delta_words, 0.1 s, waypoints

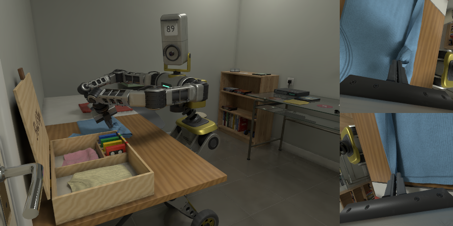R -396 388 1358, 62 78 5, -71 59 -38, 4. L -310 374 1093, 10 85 52, 82 -37 44, 2. Base. Camera 423, 0 27 96, 100 -1 0

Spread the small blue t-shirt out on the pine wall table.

R down 1 away 1 tipleft 1 close 1 L away 1 tipleft 1 open 2
